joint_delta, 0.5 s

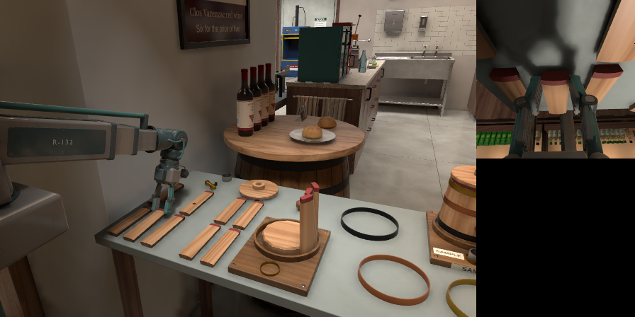R joints 7 74 59 59 -3 -99 -7, 505 -71 29, -42 0 -91, 0 -100 0, 36. Torso joints 702. Base. Camera -225 -718 557, 84 42 -36, 44 -90 -2

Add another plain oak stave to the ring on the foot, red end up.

R504571475475497430491498 B500500500
